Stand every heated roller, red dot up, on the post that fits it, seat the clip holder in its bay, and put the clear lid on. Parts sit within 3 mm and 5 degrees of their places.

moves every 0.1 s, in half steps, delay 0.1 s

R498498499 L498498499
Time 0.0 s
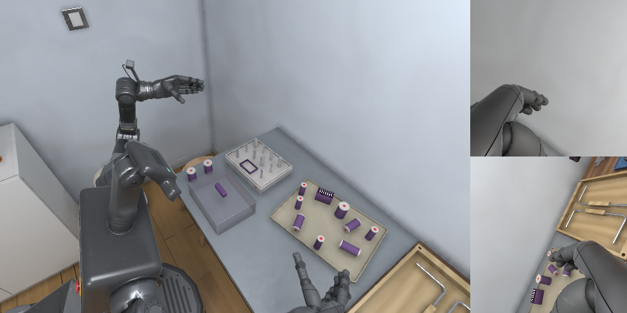C545 R541643305518507598592535480096t515488623i521606624m504606625r487607622l472604602e501706242 L457619445588512455454505411096t515512623i521394624m504394625r487393622l472396602e376687462

R497490497e492490485 L497492497
R495476496501500498500e476468462 L493476496501500498500e495482496
R491458495e459444447 L489458495e491466493
R491444495501500498500e453426445 L489446495e486450490
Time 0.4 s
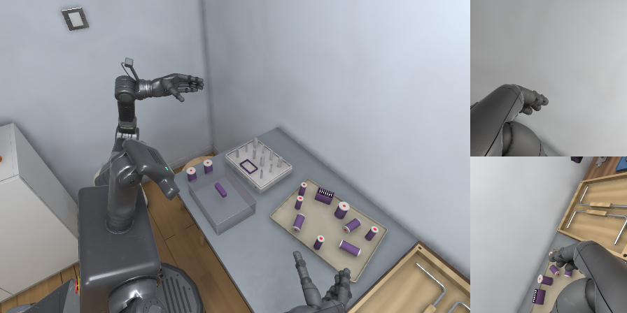C545 R541640305518506598592534480096t515488623i521606624m504606625r487607622l472604602e499704239 L456616444589512455454505411096t515512623i521394624m504394625r487393622l472396602e376685461

R493436496e456414450 L493438496501500498500e482438491
R499440498e462418458 L499440498e482438491
R502446499e468424468 L502446501e484442491
R502452499e470434475 L502452501e488448490
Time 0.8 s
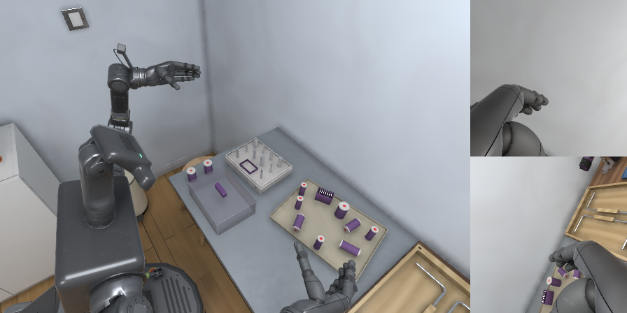C545 R539628304518506598592534481096t515488623i521606624m504606625r487607622l472604602e491687229 L455604444589511455454506411096t515512623i521394624m504394625r487393622l472396602e373674460

R500458500e471440479 L500458500e490456491
R498458499e473440480 L500456500e490454491
R500456500e475436478 L500456500e490452493
R502460501e477438479 L502460501499500502500e491454493
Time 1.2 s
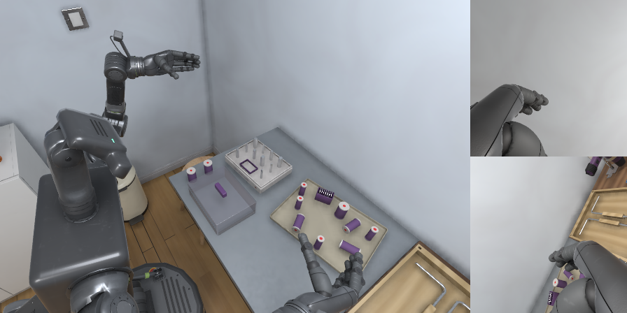C545 R540619304518506598592534481096t515488623i521606624m504606625r487607622l472604602e485674224 L455595444589511455454506411096t515512623i521394624m504394625r487393622l472396602e370664458

R502464501e475436478 L502462501e492458491
R504474501499500502500e471442477 L504470501e497468489
R504484499e473450478 L504484501499500502500e499480489
Re484472483 L504498501
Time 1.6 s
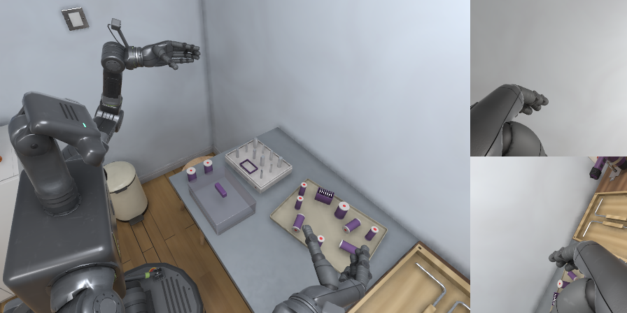C545 R541612305518506598592534481096t515488623i521606624m504606625r487607622l472604602e480661220 L456588444588512455454505411096t515512623i521394624m504394625r487393622l472396602e369656456

R502502501
L502498501
hold
hold
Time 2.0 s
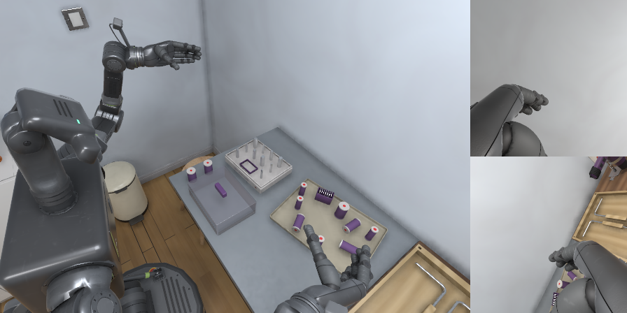C545 R541613305518507598592535481096t515488623i521606624m504606625r487607622l472604602e478658217 L457589445588512455454504411096t515512623i521394624m504394625r487393622l472396602e369655455

B500501501
B502509509
B505523523
B507539538
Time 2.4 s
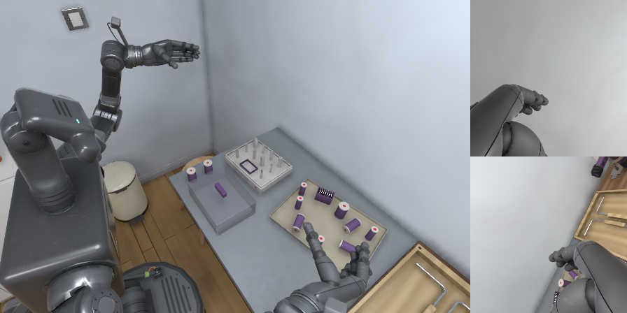C545 R541613308517506598592535482096t515488623i521606624m504606625r487607622l472604602e479658219 L454588446589513456455505411096t515512623i521394624m504394625r487393622l472396602e367655456

B509549548
B509553551
B509549547
B507539537
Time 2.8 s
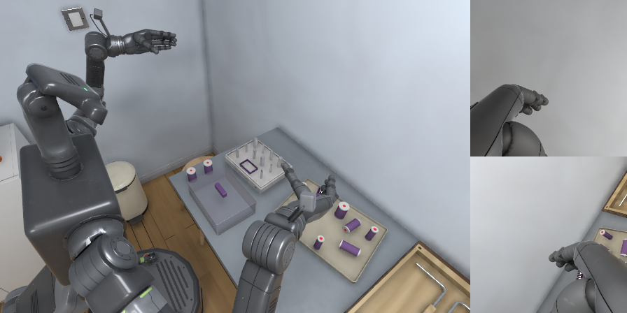C545 R535613351503507600594535495096t515488623i521606624m504606625r487607622l472604602e487658250 L430589476594512469468504405096t515512623i521394624m504394625r487393622l472396602e346656470

B504522522
hold
hold
hold
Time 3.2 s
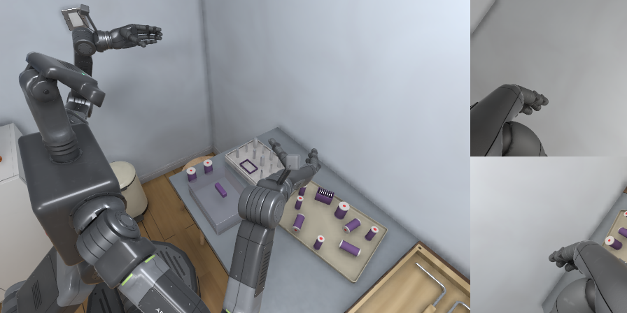C545 R531613366497507600594535500096t515488623i521606624m504606625r487607622l472604602e488658267 L419589485596512474473505404096t515512623i521394624m504394625r487393622l472396602e331654478

hold
hold
hold
hold
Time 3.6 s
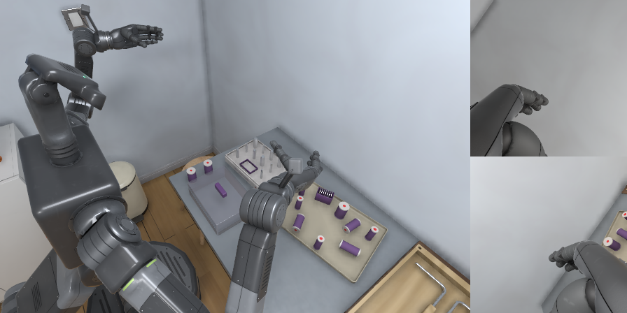C545 R532613366497506600594535500096t515488623i521606624m504606625r487607622l472604602e489658267 L420589485596512474473504404096t515512623i521394624m504394625r487393622l472396602e332655477

hold
hold
Rr500499500
Ri501500500m501500500r500482501l500495503
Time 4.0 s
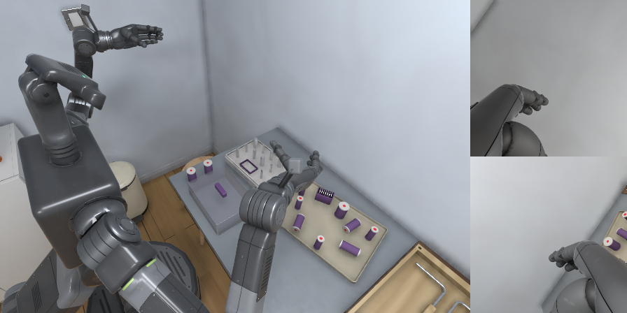C545 R532613365497506600594535500096t515488623i521606624m504606625r487607622l472604602e488658267 L420589485596512474473505404096t515512623i521394624m504394625r487393622l472396602e332655477

Ri502500500r501452490l503467506
Rm502500500r502437461l507440489
Ri502500500r502455449l507442460
Rr501481459l502469454
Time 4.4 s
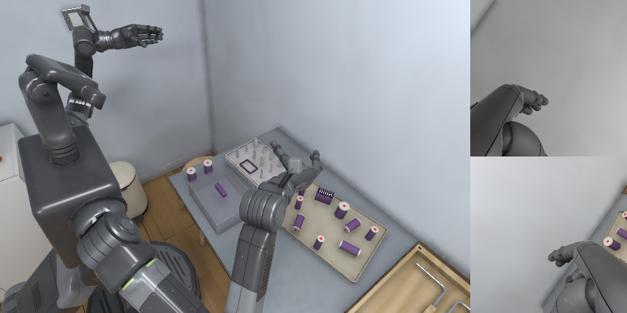C545 R532613366497506600594535500096t515488623i523606624m505606625r489547599l477556602e488658267 L420589485596512474473505404096t515512623i521394624m504394625r487393622l472396602e332655477

Rl501494469
Rr501500496l501501491
Rr501500498l501500498
R499498502501500502500r501500498l501500498
R496496505507498506500r500500498
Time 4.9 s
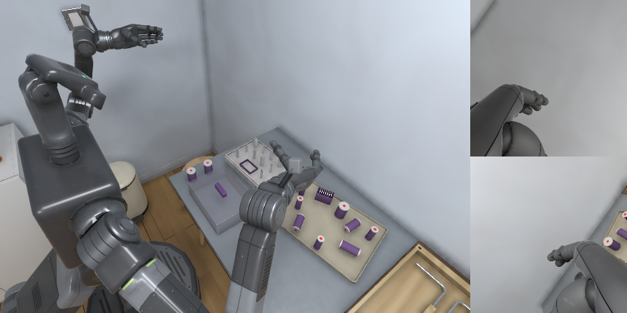C545 R532613366497506600594535500096t515488623i524605624m506606625r490540570l479539562e488658267 L420589485596512474473505404096t515512623i521394624m504394625r487393622l472396602e332655477

R495492511513494514500r500500498e501500502
R493488517521492523500l500500499e502498501
R492484521527490531500r500500498e503496503
R488482526534488541500e506502508
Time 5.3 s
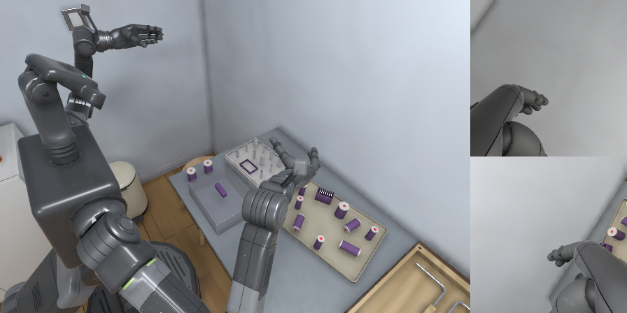C545 R531611368494498600590542506096t515488623i524605624m506606625r490540567l479539560e489658268 L420589485596512474473505404096t515512623i521394624m504394625r487393622l472396602e332655477

R490476528540484551500e507500510
R493472531545482561500e508500509
R498466529551480571500e509498513
R503464526554480580500e509500513
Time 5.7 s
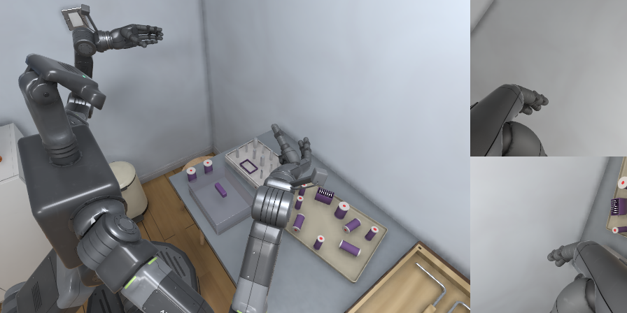C545 R529606373490469595570565529096t515488623i524605624m506606625r490540566l479539560e490658270 L420589485596512474473505404096t515512623i521394624m504394625r487393622l472396602e332655477

R510460522557478591500e510500515
R522462519559476600500e512498516
R535466516560474609500e512498518
R549472512560474617500e513498520
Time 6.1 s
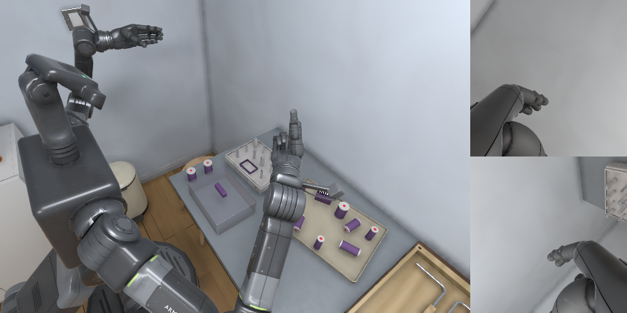C545 R532597377508434575518575564096t515488623i524605624m506606625r490540566l479539560e492658273 L420589485596512474473505404096t515512623i521394624m504394625r487393622l472396602e332655477

R560478509560472623500e513496520
R571492506561472628500e513496520
R581504507564472633500e513494520
R588520506565472635500e514494523
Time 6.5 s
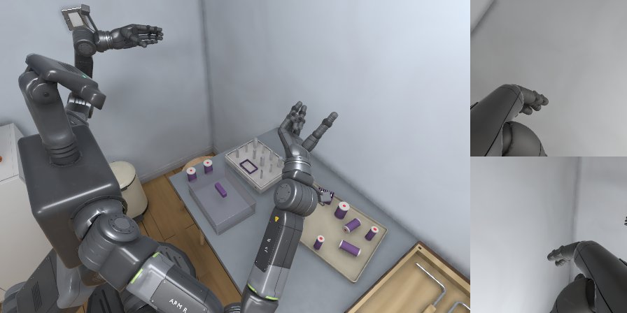C545 R545593379555434551456529585096t515488623i524605624m506606625r490540566l479539560e495657277 L420589485596512474473505404096t515512623i521394624m504394625r487393622l472396602e332655477

R592534506566474633500
R593548504568478634500
R591560503569484630500
R586572504569488628500e513488520
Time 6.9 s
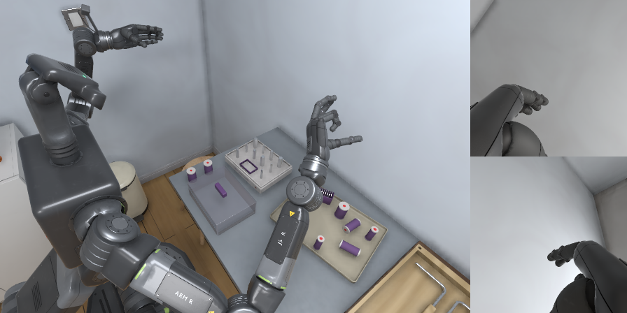C545 R565601380588483544454444569096t515488623i524605624m506606625r490540566l479539560e498655281 L420589485596512474473505404096t515512623i521394624m504394625r487393622l472396602e332655477

R580584502571494624500e513488520
R569588499567502615500e512486518
R559592496565508608500e510488517
R552592492563514601500e510486517
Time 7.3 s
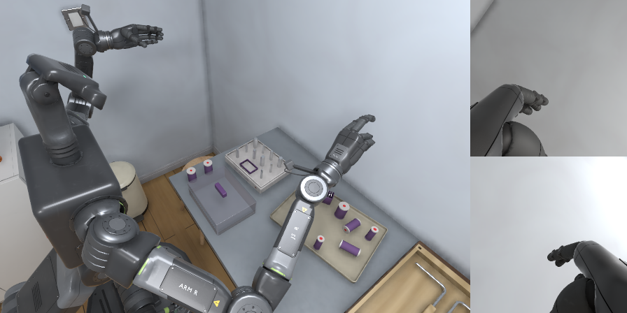C545 R581620381577534554521407529096t515488623i524605624m506606625r490540566l479539560e500653285 L420589485596512474473505404096t515512623i521394624m504394625r487393622l472396602e332655477

R543592489558520596500e510486515
R533588487552524586500e508486515
R523582486547526576500e507488512
R518574482541528568500e507488512
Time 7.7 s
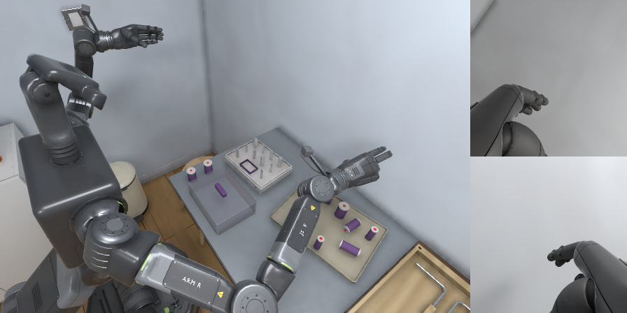C545 R590639380554554565577437489096t515488623i524605624m506606625r490540566l479539560e502650288 L420589485596512474473504404096t515512623i521394624m504394625r487393622l472396602e332655477

R511568482533528559500e507490512
R506558485527526549500e505490510
R502546486522522540500e504490507 L498498499
R499536487518518532500e504492507
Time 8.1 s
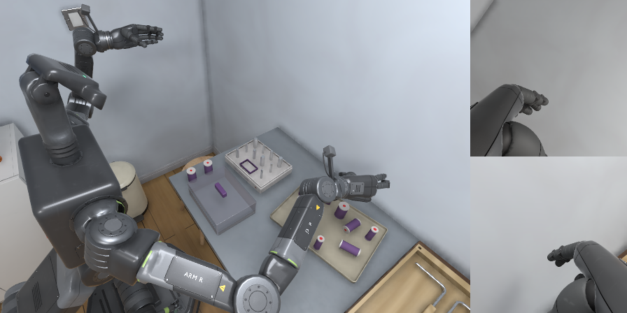C545 R592654377543557570590480462096t515488623i524605624m506606625r490540566l479539560e503648290 L420589485596512474473505404096t515512623i521394624m504394625r487393622l472396602e332655477

R499524489512514522500e503494505
R500514492506510514500
R499506496
hold
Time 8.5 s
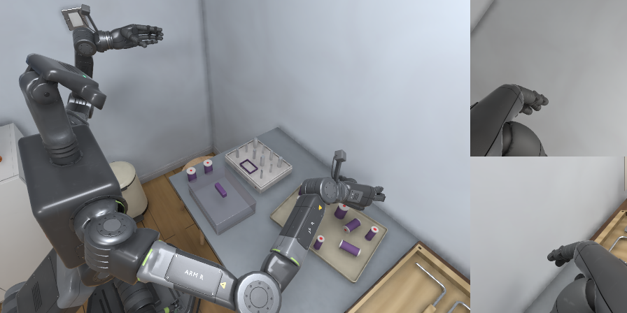C545 R592660375540557571587499451096t515488623i524605624m506606625r490540566l479539560e504647291 L420589485596512474473505404096t515512623i521394624m504394625r487393622l472396602e332655477

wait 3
R498496499
hold
hold
R499496498
hold
hold
R499506498t500504501i500493501m500496500
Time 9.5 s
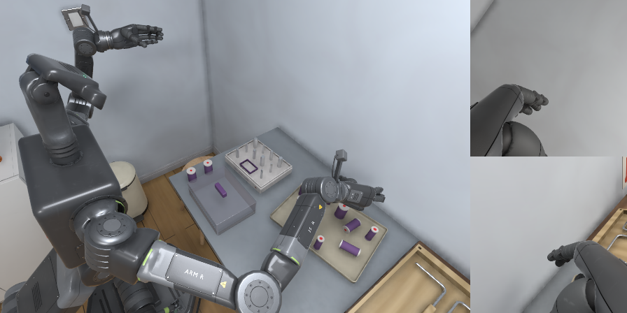C545 R592660375540558571587500451096t515488623i524605624m506606625r490540566l479539560e504647291 L420589485596512474473505404096t515512623i521394624m504394625r487393622l472396602e332655477

R498520499t500509501i500488501m500491500
R498548499t500511501i500486501m500488500
R498574499502500501500t500512500i500488500m500488500
R498588499t500512500i500489500m500488500
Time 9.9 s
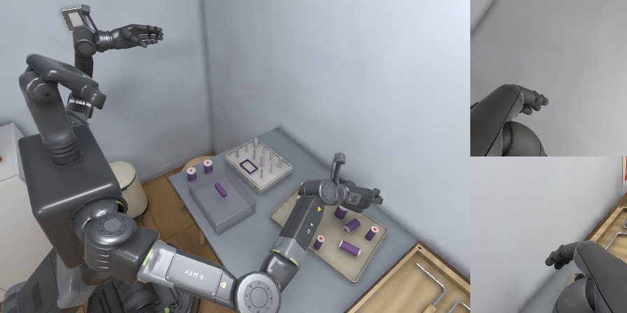C545 R592664375540558571587500451085t515496624i524594626m506598625r490540566l479539560e504649291 L420589485596512474473505404096t515512623i521394624m504394625r487393622l472396602e332655477

R498586499t500513500i500489500m500488500e491530502
R498566499t500507500i500496500m500488500e495522503
R499544498t500505500i500495500m500495500e495516503
R499522498t500504500m500496500e498510501
